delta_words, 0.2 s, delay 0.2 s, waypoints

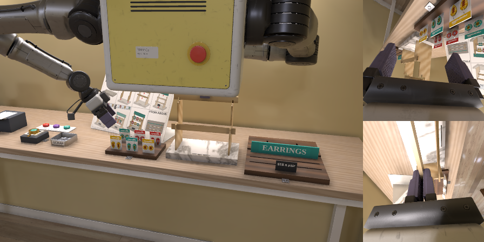R 93 280 1130, 0 100 0, -22 0 -98, 5. L -263 352 1057, 56 82 14, -23 0 97, 94. Base. Camera 508, 0 32 95, 100 0 0

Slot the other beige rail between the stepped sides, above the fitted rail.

R near 1 tipaway 0 close 5 L right 1 ccw 1 B500500500
